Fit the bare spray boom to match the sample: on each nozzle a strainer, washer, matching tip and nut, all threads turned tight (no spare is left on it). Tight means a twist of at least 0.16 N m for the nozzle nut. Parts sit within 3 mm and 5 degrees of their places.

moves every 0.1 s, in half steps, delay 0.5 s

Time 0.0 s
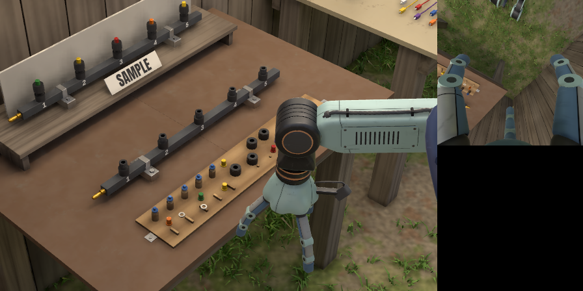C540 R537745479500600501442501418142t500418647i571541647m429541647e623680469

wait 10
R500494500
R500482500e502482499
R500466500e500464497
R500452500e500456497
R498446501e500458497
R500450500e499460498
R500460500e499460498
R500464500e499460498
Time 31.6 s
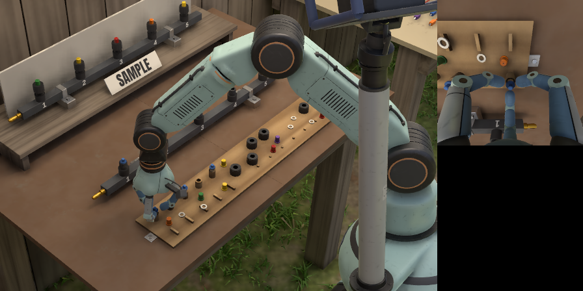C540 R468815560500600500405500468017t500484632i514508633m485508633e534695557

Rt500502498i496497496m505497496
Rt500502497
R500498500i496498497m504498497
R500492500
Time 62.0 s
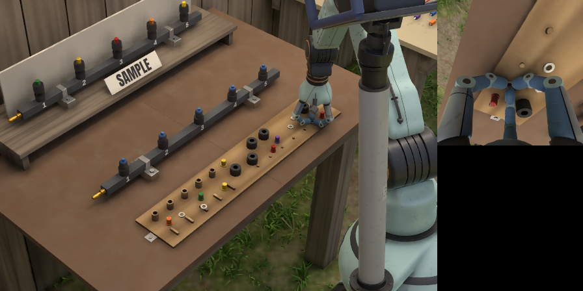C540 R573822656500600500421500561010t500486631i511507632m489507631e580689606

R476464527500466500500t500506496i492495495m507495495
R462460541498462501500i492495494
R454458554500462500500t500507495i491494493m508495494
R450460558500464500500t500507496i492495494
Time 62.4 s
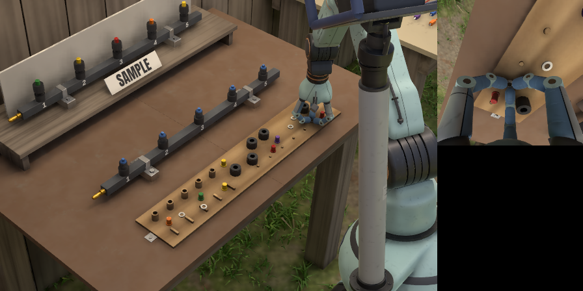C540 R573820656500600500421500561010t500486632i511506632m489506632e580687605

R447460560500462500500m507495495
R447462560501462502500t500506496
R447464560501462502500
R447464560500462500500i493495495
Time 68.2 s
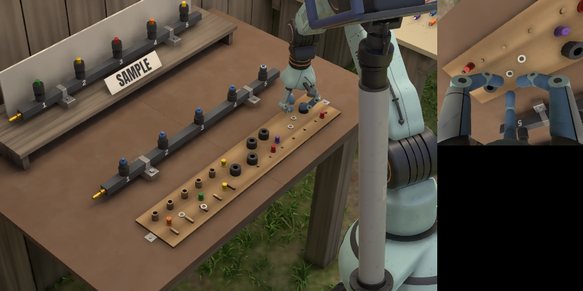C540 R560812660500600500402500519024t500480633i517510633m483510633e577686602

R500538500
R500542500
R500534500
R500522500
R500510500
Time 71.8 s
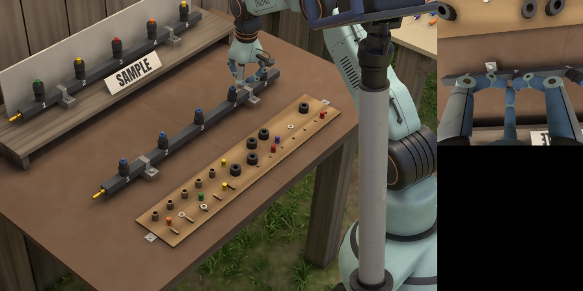C540 R521795668500600500404500473010t500486632i511506632m489506632e562695602

hold
R500500500
hold
hold
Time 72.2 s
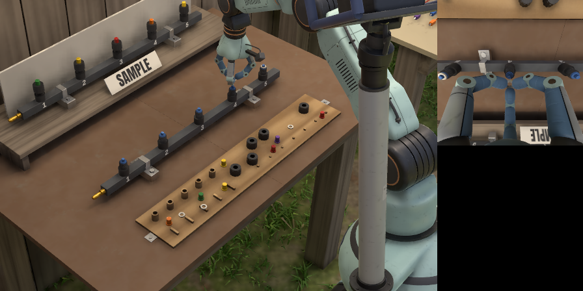C540 R516795669500600500405500468010t500486632i511506632m489506632e560697603

hold
R500510500t500505496i494495495
R499520498
R499524498
R500524500
R500520500
R500516500t500507496i493495495m507495495
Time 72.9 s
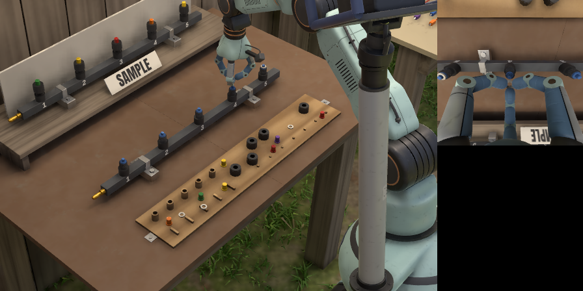C540 R516795669500600500405500468010t500486632i511506632m489506632e560697603

hold
hold
R500500500
hold
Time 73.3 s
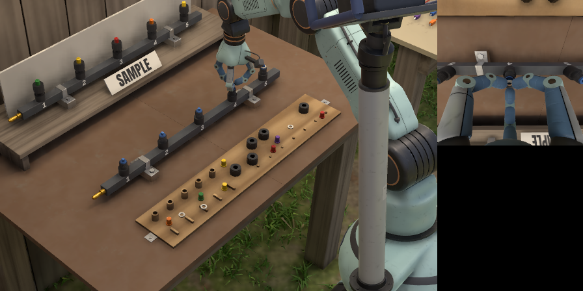C540 R516801669500600500405500468010t500486632i511506632m489506632e559699604

Rt500505496i495496496m505496496
Rt500502499i498499499m502499499
Rt500499500i501501500m499501500
Rt500496500i503502500m497502500
Rt500494500i505503500m495503500
Ri505503500m495503500
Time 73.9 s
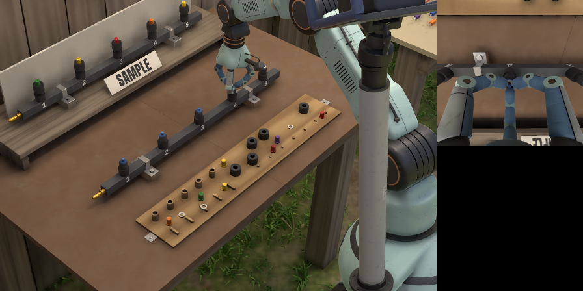C540 R516802669500600500405500468010t500486632i511506632m489506632e559700605

hold
Ri502501501m498501501
hold
R500494500
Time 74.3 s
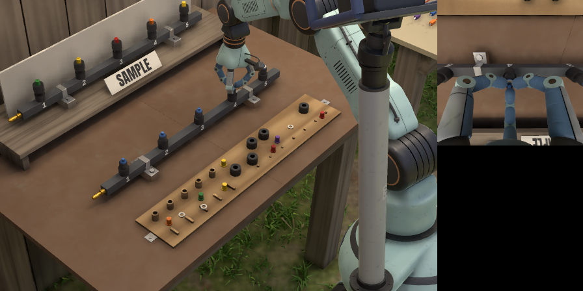C540 R516802669500600500405500468013t500484632i512507632m488507632e559700605

R500486500
R507478496
R517478493
R536486484
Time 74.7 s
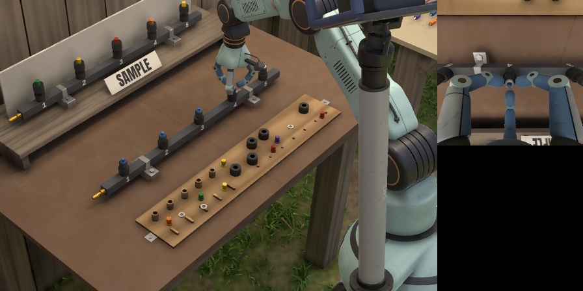C540 R516802669500600500405500468023t500480632i517510632m483509632e559700605

R558498475
R576514468
R585524463
R588530460
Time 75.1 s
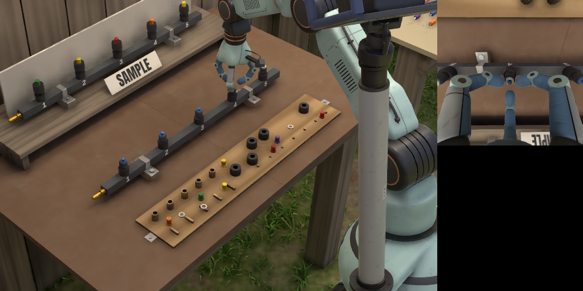C540 R517799668500600500405500468023t500480632i517510633m483510633e560698604

R586532462
R583534464
R574532469
R560528474
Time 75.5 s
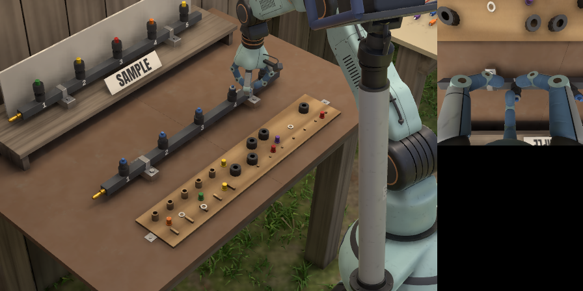C540 R532800661500600500405500468023t500480632i517510633m483510633e567688599

R545526479
R526522488
R514516495
R507510499
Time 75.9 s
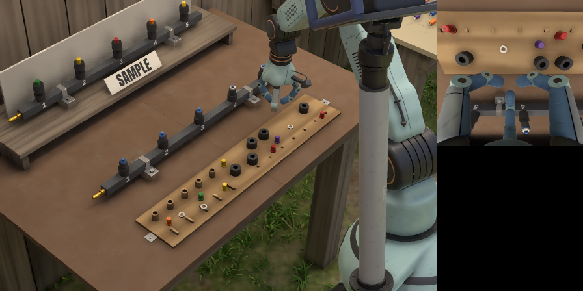C540 R550807653500600500405500468023t500480632i517510633m483510633e574683597

R502504499
hold
hold
R500502500
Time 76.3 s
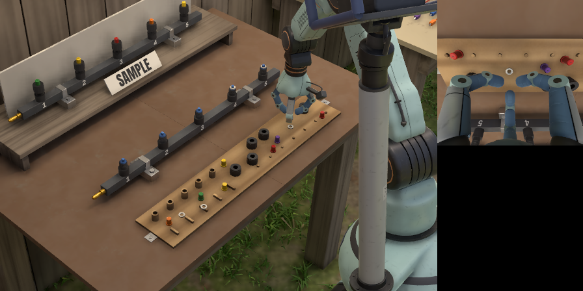C540 R557812650500600500405500468023t500480632i517510633m483510633e575683597

hold
R500500500
hold
R500502500
R500512500
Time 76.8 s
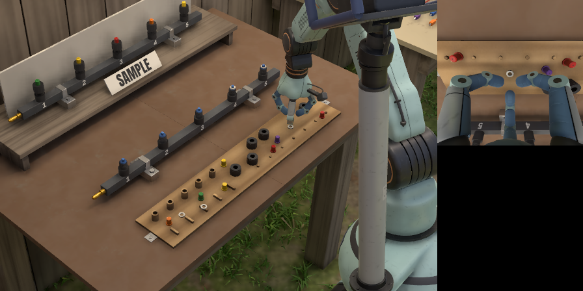C540 R557813650500600500405500468023t500480632i517510633m483510633e575683598

R500524500
R498536501
R500542500
R500536500
R500522500
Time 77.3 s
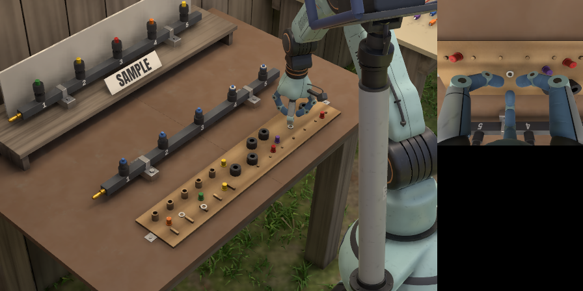C540 R557813650500600500405500468023t500480632i517510633m483510633e575683598

R500510500
Ri501501500m499501500
Rt500500501
Rm499501501
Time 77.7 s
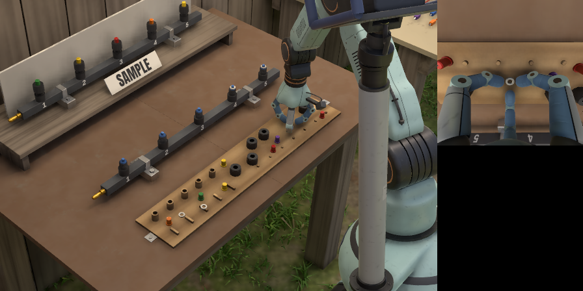C540 R557822650500600499405500467023t500480632i517510633m483510633e573688602

Rt500504501i497498501m503498501
Rt500504501
Rt500504501m504498501
Rt500504500i496498500m504498500
Rt500501500i498499500m501499500
Rt500505497i492495495m508495495
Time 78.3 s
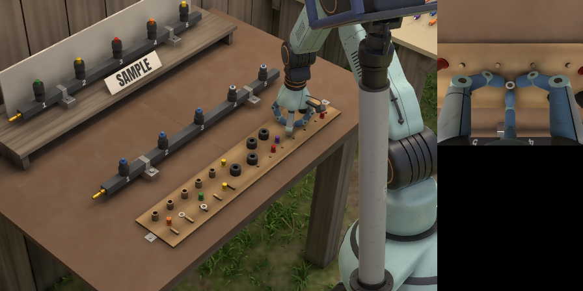C540 R557822650500600500405500467023t500481632i517510632m483510632e573688603

Rt500510493i485491488m515491488
Rt500509495i487493491m513493491
Rm512494492
R500500500t500509494m512493491
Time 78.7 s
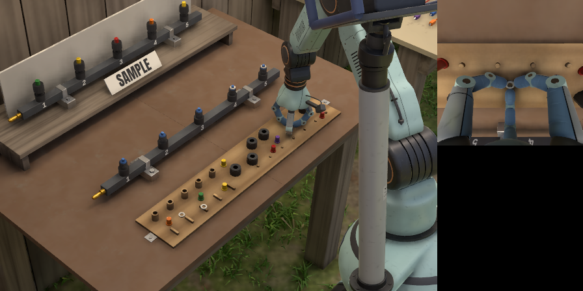C540 R557822650500600500405500467013t500486632i513507632m488507632e573688603

R500496500i487492490m513493490
R500490500i488492491m512493491
R497482500t500508494i489492491m511494492
R486474499t500508495i490493492m510494493
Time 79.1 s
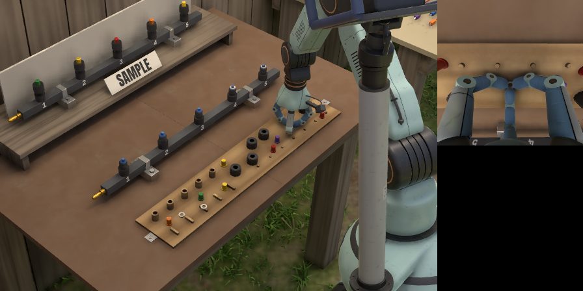C540 R557822650500600500405500467010t500487631i511507631m489506631e573688603

R470466497t500507495i491493493
R442460492m509495493
R419456489m509495494
R406458487i492494493m508495494
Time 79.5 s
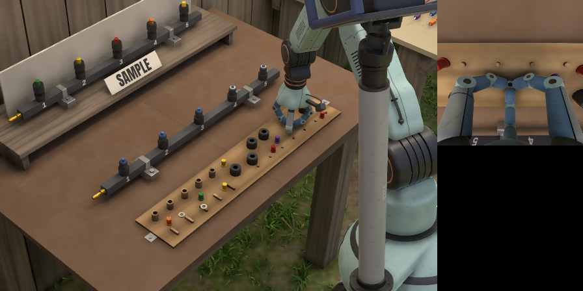C540 R557820650500600500405500468010t500487632i511507632m489506631e573687602

R402460488t500506495
R400462486i492494494
R400462486
R397462486
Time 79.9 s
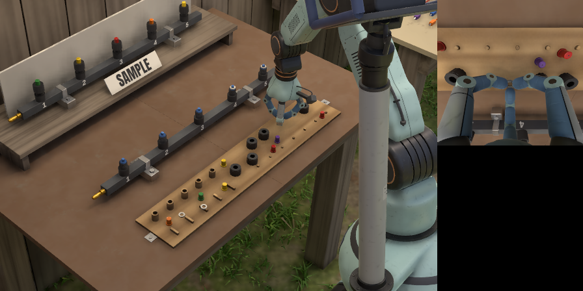C540 R545812649500600500405500468010t500487632i511507632m489506631e570684596

R399464488
R403468487
R410472489
R423478491
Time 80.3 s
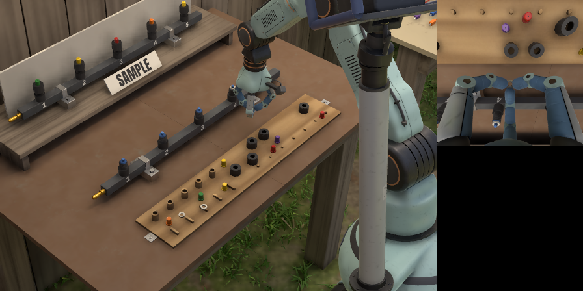C540 R524803646501600500405501468010t500486632i511507632m489506631e563685592

R440484492
R461494495
R479504497
R490506498
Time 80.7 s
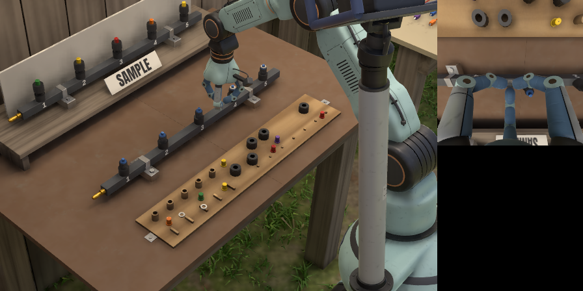C540 R503796644501600500405501468010t500486632i511507632m489506631e555690591

hold
R500502500t500507495i492493493
hold
hold
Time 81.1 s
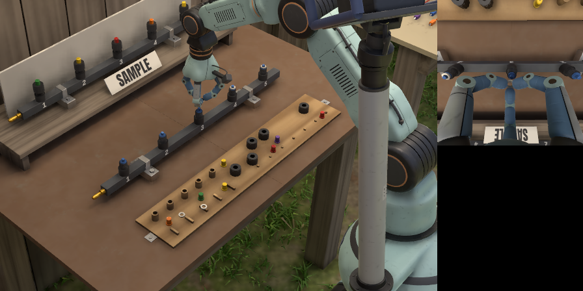C540 R493795643500600500405500468010t500486632i511507632m489506631e551693591

hold
hold
R500510500
R498520501
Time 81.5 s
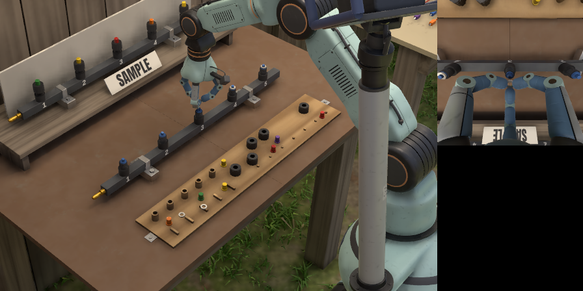C540 R493795643500600500405500468010t500486632i511507632m489506631e551693591

R498526501
R500524500i493493494
R500520500
R500516500
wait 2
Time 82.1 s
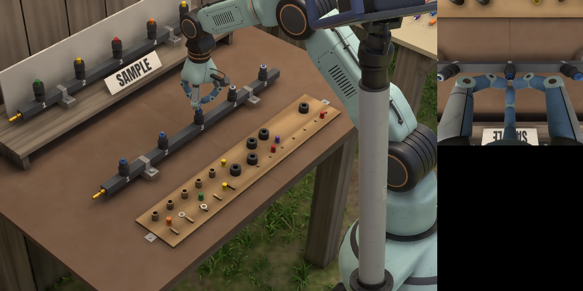C540 R493798643500600500405500468010t500486632i511507632m489506631e550695592

hold
Rt500504497i496496497m504498497
Rt500501500i499500500m501500500
Rt500498500i502501500m498501500
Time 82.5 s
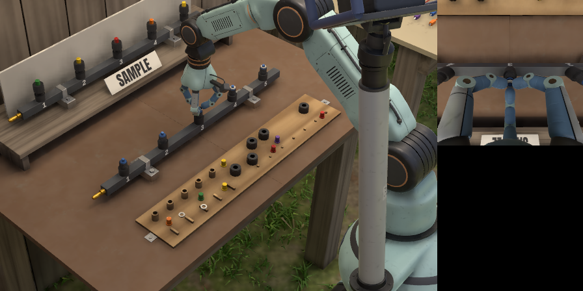C540 R493802643500600500405500468010t500486632i511506632m489506631e549696592

Rt500495500i504502500m496502500
Rt500494500i505503500m495503500
Rm495503501
Ri503502501
hold
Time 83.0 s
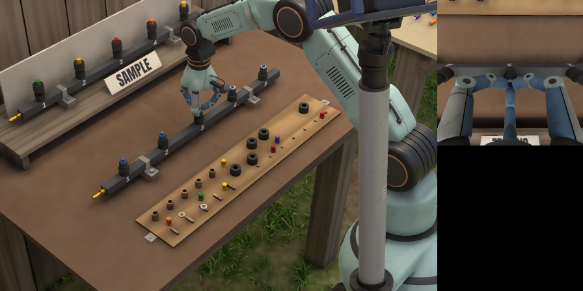C540 R493802643500600500405500468010t500486632i511507632m489506632e549696592

R500498500t500500501
R500490500
R501484492500496500500
R500484479500488500500
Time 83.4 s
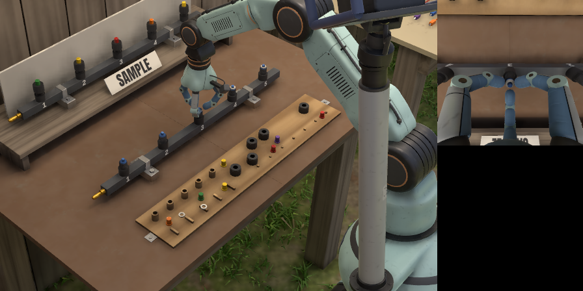C540 R493802643500600500405500468021t500480632i516509632m484509632e549696592

R503488458500484500500
R506496434500484500500
R507502411500482500500
R508506403500482500500
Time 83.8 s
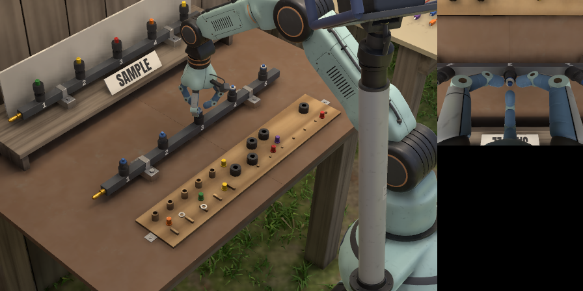C540 R493800642500600500406500467023t500480633i517510633m483509632e550695592

R508510400500482500500
R508514397499482498500
R508516397499484498500
R508516397499484498500
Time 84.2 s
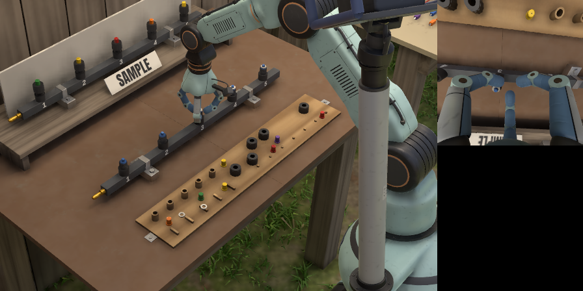C540 R494799629500600500411500455023t500480633i517510633m483510632e552689585

R508516397498482501500
R508516400498482501500
R508516403499482498500
R506518407499482498500
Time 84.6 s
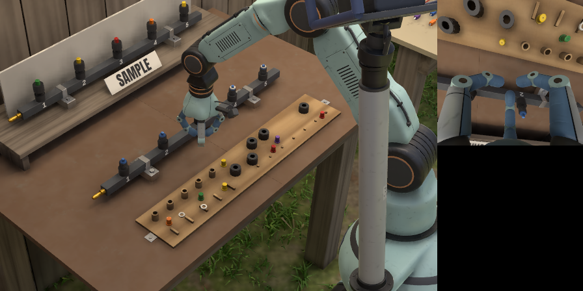C540 R495802607500600501417500444023t500480633i517510633m483510632e553682575

R507518420498484501500
R506516434498484501500
R503514455499488498500
R502514472499494498500
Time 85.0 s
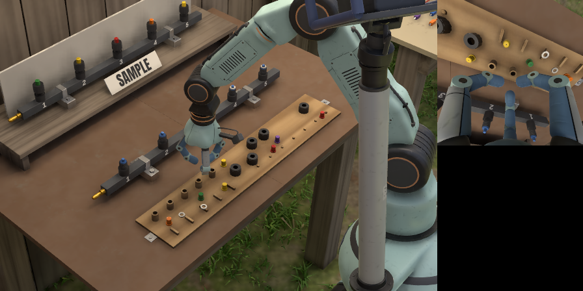C540 R497805585500600501426500433023t500480633i517510633m483510632e553679567

R499512487
hold
R500502500
hold
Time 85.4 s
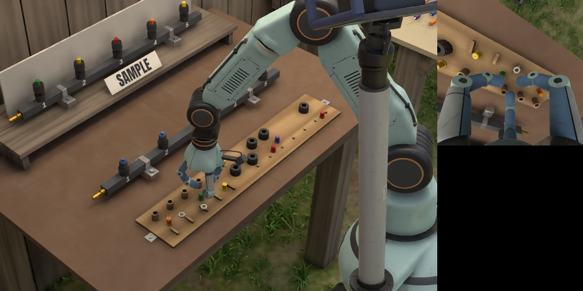C540 R498809570500600500434500425023t500480633i517510633m483510632e552679562

hold
hold
R507506505
R514514509
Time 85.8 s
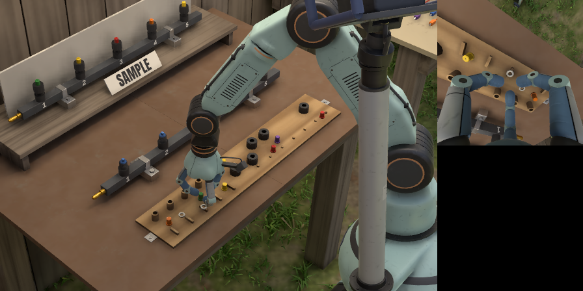C540 R498811568500600500434500425023t500480633i517510633m483510632e551679562

R520524514
R523532514
R518532511
R510530505
R501522502
R500514500
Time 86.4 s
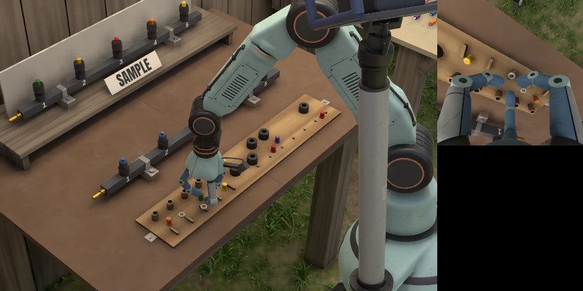C540 R500813570500600500434500425023t500480633i517510633m483510632e550680563

R498508494
R498502489
R497498484
R497498484
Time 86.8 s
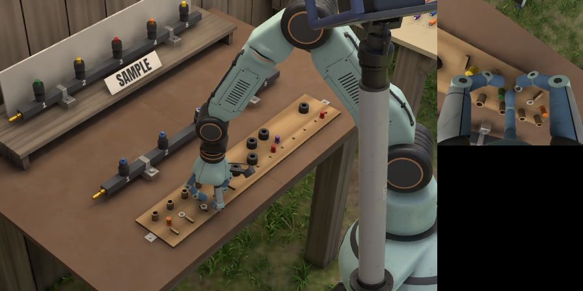C540 R503819572500600500434500425023t500480633i517510633m483510632e548682564

R495498483
R497502481m500502501
R498506483
R498508486m499501501
